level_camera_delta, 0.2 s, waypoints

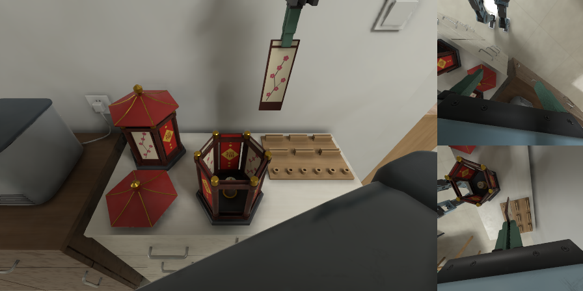R 153 144 474, 0 100 1, 0 -1 100, 4. L -299 207 49, 0 100 0, -92 0 -39, 110. Base. Head -23 46. Camera 578, 0 72 70, 100 0 0

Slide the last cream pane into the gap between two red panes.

R469500458499500500496 L500500500 B500500500 E501500
